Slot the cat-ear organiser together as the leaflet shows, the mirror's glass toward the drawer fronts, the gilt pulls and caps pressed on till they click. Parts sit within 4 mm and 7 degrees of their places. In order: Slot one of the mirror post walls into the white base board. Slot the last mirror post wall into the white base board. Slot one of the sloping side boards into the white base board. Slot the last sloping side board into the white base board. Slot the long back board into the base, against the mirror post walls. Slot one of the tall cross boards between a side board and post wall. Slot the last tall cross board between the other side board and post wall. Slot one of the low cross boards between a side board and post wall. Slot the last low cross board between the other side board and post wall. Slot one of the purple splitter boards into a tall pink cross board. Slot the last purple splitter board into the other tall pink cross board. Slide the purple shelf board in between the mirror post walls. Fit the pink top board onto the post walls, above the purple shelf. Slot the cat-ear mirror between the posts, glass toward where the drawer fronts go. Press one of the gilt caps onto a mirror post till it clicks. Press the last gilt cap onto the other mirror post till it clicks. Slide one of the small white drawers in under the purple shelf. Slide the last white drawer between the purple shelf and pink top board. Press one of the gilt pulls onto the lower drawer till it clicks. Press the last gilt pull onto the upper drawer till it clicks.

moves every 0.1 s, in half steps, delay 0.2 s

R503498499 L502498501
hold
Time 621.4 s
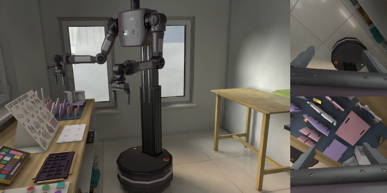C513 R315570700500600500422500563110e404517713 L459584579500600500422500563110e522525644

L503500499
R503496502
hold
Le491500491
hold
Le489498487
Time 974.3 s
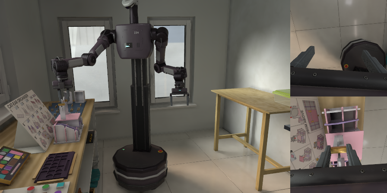C513 R372576569500600498598500518035e393516648 L562606634500599483400500500110e532540719

hold
hold
hold
R502494503
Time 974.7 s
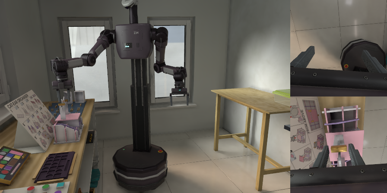C513 R371576569500600498598500518045e393517648 L562606634500599483400500500110e531540719

R502478503
R501462502
R501454502
R502458503
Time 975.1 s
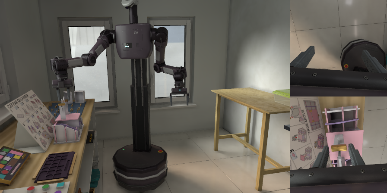C513 R371572569500600498598501518045e394516647 L562606634500599483400500500110e531540720

R502474503
hold
R501498504
hold
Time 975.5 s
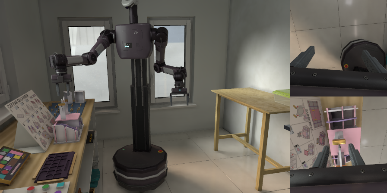C513 R371567569500600498598501518045e396514645 L562606634500599483400500500110e531540720

hold
hold
hold
R502498506
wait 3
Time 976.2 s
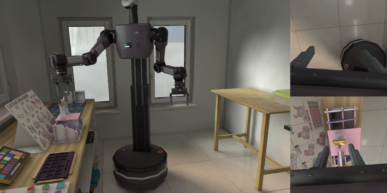C513 R371567569500600498598501518045e396514645 L562606634500599483400500500110e531540720

B501501498
B502503493
B504506484
B507509475
B510512467
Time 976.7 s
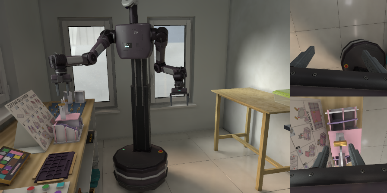C513 R369567571500600498599501516045e396514646 L561606631500599483400500502110e533540717

R503498500 B513515460
B515518453
B516521447
B518523440
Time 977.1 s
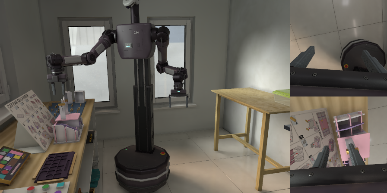C513 R358567578500600498600501504045e394514650 L556606616498599483401500514110e538540704

B520524435
B522525430
B523527426
B525528423
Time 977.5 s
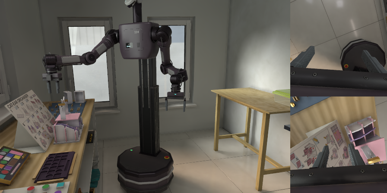C513 R344567594499600498599501484045e392514658 L545606592494599484406500533110e545540683

B525529420
B526530419
B526530419
B525529419
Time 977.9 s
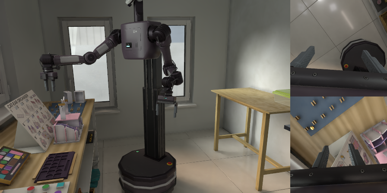C513 R329567617499600498592501461045e392514667 L524606566491599486416500555110e546540654

B525529420
B525529422
B524527425
B522526429
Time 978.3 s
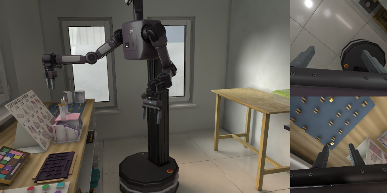C513 R321567643498600499580501439045e394514677 L498606547488599488432500574110e541540626

B521525433
B519523438
B517520445
B515518451
